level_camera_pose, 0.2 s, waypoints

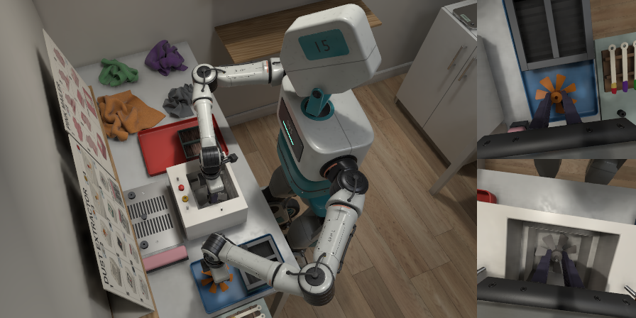R -55 1343 719, 0 100 0, 35 0 -94, 27. L -32 1357 425, 0 100 0, 35 0 -94, 27. Base. Camera 1386, 3 84 55, 100 -3 0
R486836430500600500535500406027 L492839356500600500535500406027 B500500500

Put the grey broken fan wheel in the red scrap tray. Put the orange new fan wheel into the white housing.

R486836430500600500535500406000 L492839356500600500535500406000
